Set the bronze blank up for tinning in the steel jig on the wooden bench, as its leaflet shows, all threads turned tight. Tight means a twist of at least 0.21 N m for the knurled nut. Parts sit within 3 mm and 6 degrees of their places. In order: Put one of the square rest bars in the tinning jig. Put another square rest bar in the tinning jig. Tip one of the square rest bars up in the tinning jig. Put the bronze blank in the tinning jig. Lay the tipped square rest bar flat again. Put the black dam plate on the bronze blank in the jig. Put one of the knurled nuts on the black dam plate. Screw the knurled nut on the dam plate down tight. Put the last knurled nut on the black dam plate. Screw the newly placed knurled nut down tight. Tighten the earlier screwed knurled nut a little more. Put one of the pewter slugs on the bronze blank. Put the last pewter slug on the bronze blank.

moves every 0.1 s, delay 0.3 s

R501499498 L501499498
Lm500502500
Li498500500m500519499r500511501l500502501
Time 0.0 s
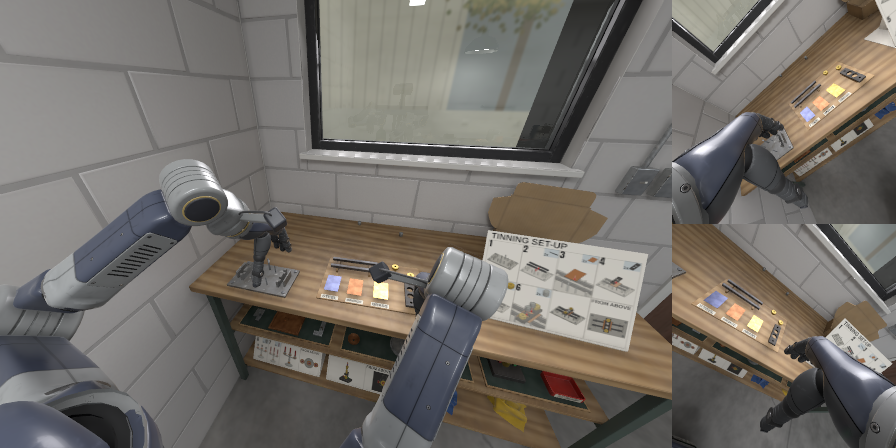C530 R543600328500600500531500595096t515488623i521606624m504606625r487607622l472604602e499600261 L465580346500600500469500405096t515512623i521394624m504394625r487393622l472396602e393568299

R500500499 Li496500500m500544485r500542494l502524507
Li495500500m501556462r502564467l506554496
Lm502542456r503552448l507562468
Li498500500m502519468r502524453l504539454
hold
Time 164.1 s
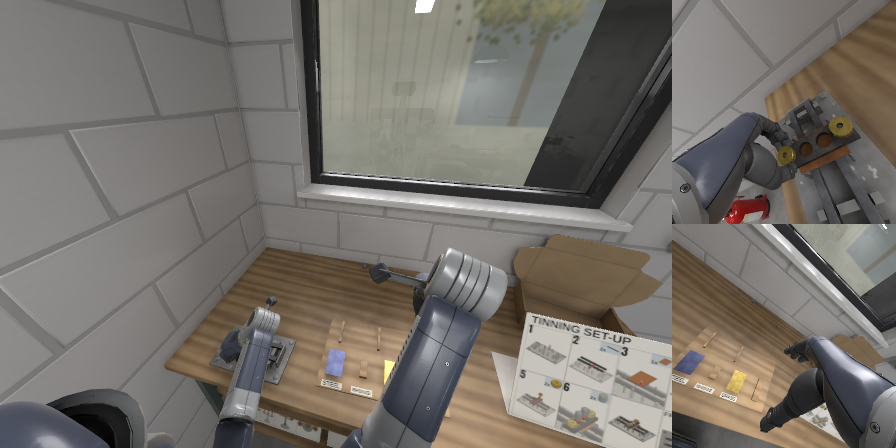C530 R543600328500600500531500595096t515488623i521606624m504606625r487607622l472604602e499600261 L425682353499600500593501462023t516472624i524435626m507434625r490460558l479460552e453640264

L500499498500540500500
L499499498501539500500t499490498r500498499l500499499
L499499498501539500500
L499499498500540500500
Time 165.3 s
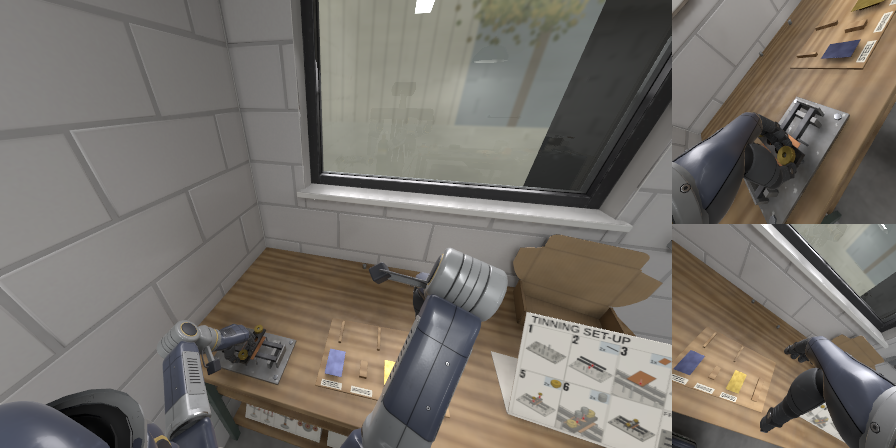C530 R543600328500600500531500595096t515488623i521606624m504606625r487607622l472604602e499600261 L425682353500600501421501439023t515473624i524435625m507434625r490457556l478458550e443637276

L500499500499554500500
L500499500500555500500
L500499499500555500500
L501499499500552501500
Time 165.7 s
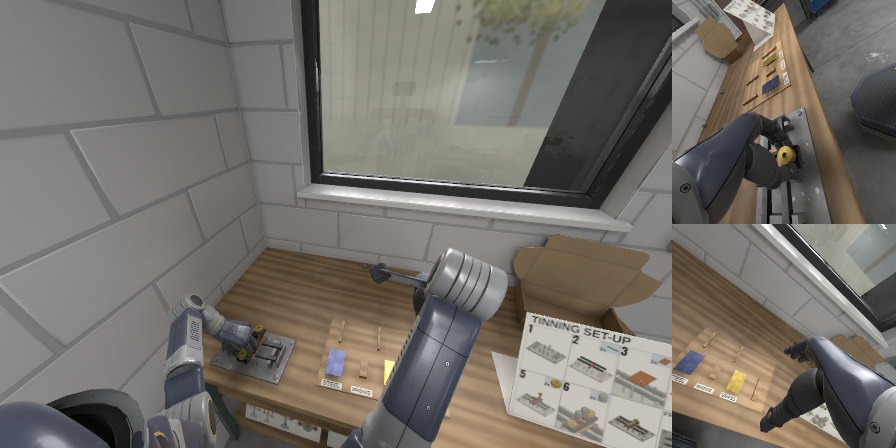C530 R543600328500600500531500595096t515488623i521606624m504606625r487607622l472604602e499600261 L425682353501600500402501518023t515473624i524435625m507434625r490457556l478458550e430626294

L501499499500543501500
L501498499499532500500
L501498499499517500500
L501499499
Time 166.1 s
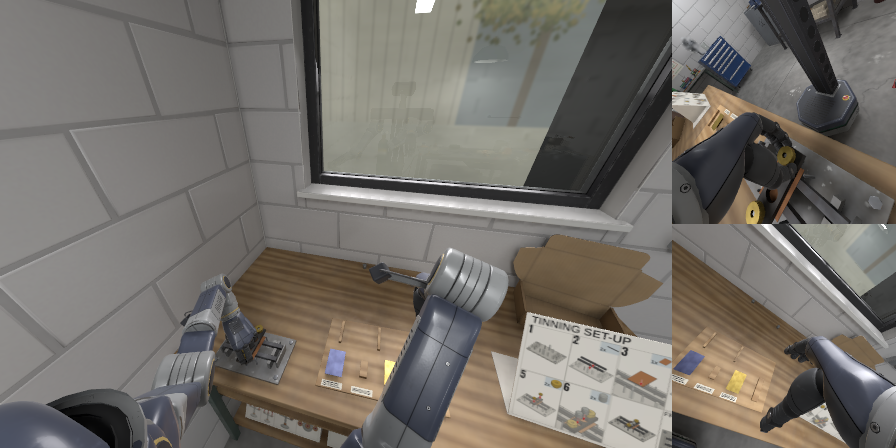C530 R543600328500600500531500595096t515488623i521606624m504606625r487607622l472604602e499600261 L424682353501600500441501581023t515473624i524435625m507434625r490457556l478458550e429616306

Lt499490497i500505499m499504499
Lt499492498i500504499m499503500
Lt499495499i500503500m500502500
L501499499500498501500t500499500i499501500m501501500
L501498498501495501500t500501500i499499500m501500499
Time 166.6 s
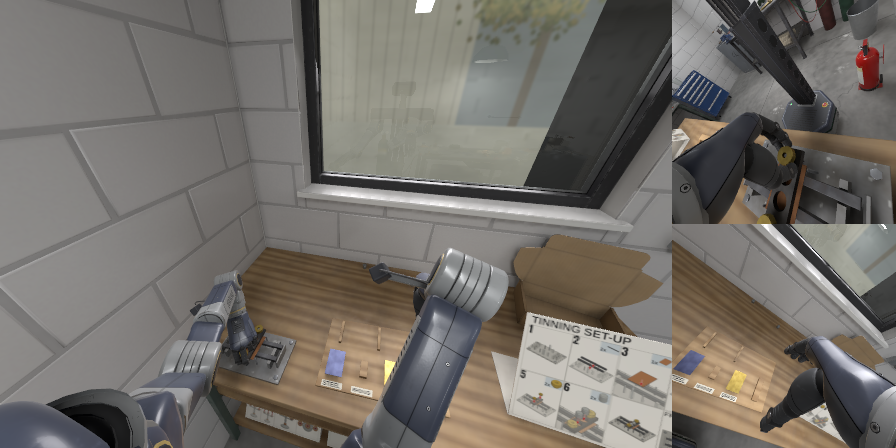C530 R543600328500600500531500595096t515488623i521606624m504606625r487607622l472604602e499600261 L424682353501600499454501589023t515472624i524435625m506433625r490457556l478458550e430614308

L500499498501486500500t500502500i499498499m500498499
L500499499500474500500t500503500i500497499m500497499
L501499499500460500500t500504500i500496500m500497500
L501499498501450500500m500498500
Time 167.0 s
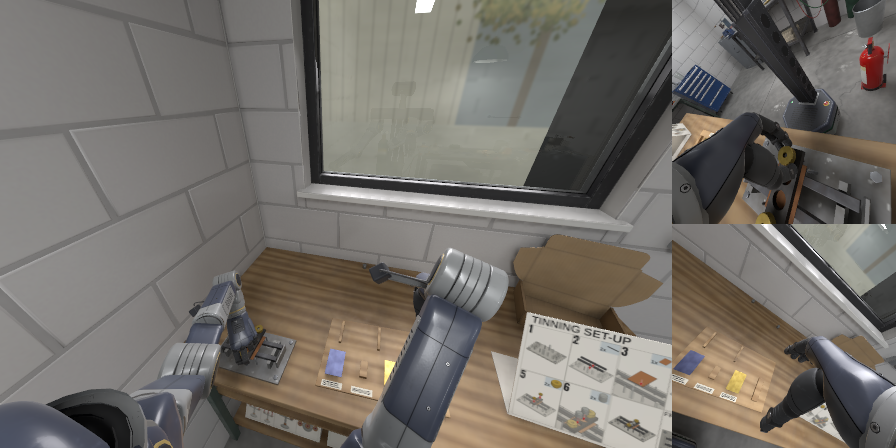C530 R543600328500600500531500595096t515488623i521606624m504606625r487607622l472604602e499600261 L424682353500600500445501583027t515474624i524433625m507432625r490457556l478458550e429615307

L500499497501446500500i500498500r500500501l500500501
L500499497500445499500i500499500r500502504l500502504
L501499498500445499500r500501503l501503504
L501499498501446500500r500502506l500501503
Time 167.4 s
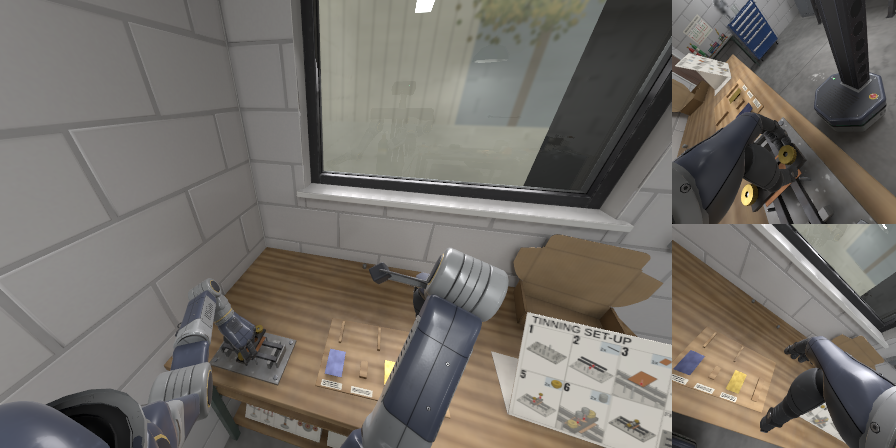C530 R543600327500600500531500595096t515488623i521606624m504606625r487607622l472604602e499600261 L425682353500600500404500527033t515478624i524429625m507429625r490457556l478458551e430625295

L501499498501446500500l501502503
L501499499500445500500r500500504l501502503
L501499499500445500500r500500502l501501503
L501499499501447500500r500500502
